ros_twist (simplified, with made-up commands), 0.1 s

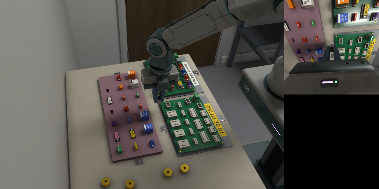R 517 -52 60, 0 1 -100, -100 0 0, 11. Base. Camera 711 566 730, -15 -69 -71, -98 22 0

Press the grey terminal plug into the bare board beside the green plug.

twist: {linear: {x: -0.232, y: 0.041, z: 0.001}, angular: {x: 0.00, y: 0.00, z: 0.00}}
gripper: {position: 0.000}
cmd_vel: {linear: {x: 0.000, y: 0.000}, angular: {z: 0.00}}
